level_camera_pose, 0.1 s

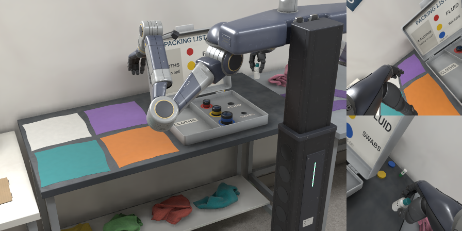R 378 797 2049, 0 100 0, -58 0 81, 22, tips 15 28 124, 24 65 126, 7 64 125, -10 43 56, -22 42 51. L -124 630 1586, 0 100 0, 43 0 -90, 96, tips 15 12 123, 21 -106 124, 4 -106 125, -13 -107 122, -28 -104 102. Base. Camera 924, -2 45 89, 100 3 0
R594699762500600500442500581022t500500500i500500500m500500500r500500500l500500500 L469658647500600500543500410096t500500500i500500500m500500500r500500500l500500500 B500500500

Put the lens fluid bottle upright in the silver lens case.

R593699754500600500439500579007t502511497i499492498m499497499
